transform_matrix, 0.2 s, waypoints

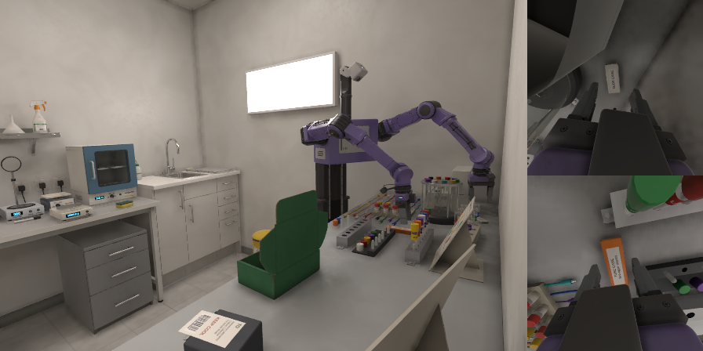R 534 -26 861, 10 6 -99, 53 -85 1, 58. L 553 410 908, -3 10 -99, 68 73 5, 60. Base. Camera 1492 -1010 1262, -94 32 -14, 33 94 -4
right matrix: 0.841 0.532 0.101 0.534 0.529 -0.847 0.057 -0.026 0.116 0.005 -0.993 0.861; gripper: 0.058
left matrix: -0.734 0.679 -0.032 0.553 0.674 0.733 0.096 0.410 0.088 0.049 -0.995 0.908; gripper: 0.060
base: 0.000 0.000 0.000

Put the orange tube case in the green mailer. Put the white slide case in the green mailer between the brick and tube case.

right matrix: 0.838 0.536 0.104 0.533 0.533 -0.844 0.064 -0.027 0.122 0.002 -0.993 0.859
left matrix: -0.735 0.678 -0.027 0.552 0.673 0.733 0.096 0.411 0.085 0.053 -0.995 0.852
